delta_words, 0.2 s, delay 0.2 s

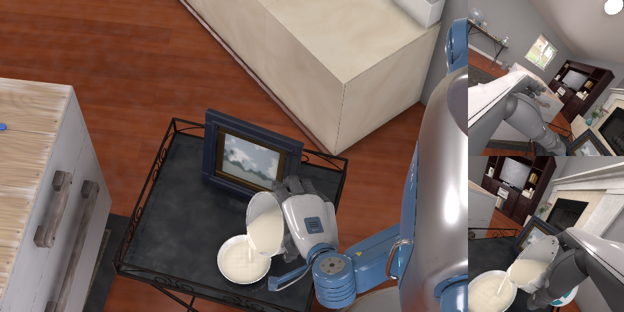R 64 1569 806, -22 88 42, -9 -45 89, 136, tips 20 -12 176, 30 152 175, 5 140 178, -18 138 173, -39 137 151. L -103 1421 478, 0 17 98, 96 26 -5, 136, tips 21 15 175, 30 -148 177, 6 -149 178, -18 -150 173, -40 -147 146. Camera 2186, -3 85 53, 100 3 0

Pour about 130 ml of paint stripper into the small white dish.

R up 3 tipaway 1 tipright 1 close 14t501534505i500480505m501488500r500498501l500502499 L right 0 tipaway 0
